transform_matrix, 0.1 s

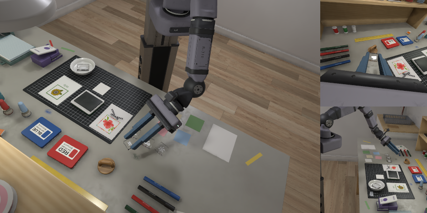R 594 -298 84, 27 -78 -56, -94 -33 0, 33. Camera 930 -377 696, -58 27 -77, 26 96 13
matrix: 0.185 -0.944 0.275 0.594 -0.526 -0.331 -0.784 -0.298 0.830 0.000 -0.557 0.084; gripper: 0.033

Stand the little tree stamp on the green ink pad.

matrix: 0.185 -0.945 0.270 0.555 -0.525 -0.327 -0.786 -0.335 0.831 0.003 -0.557 0.084; gripper: 0.023
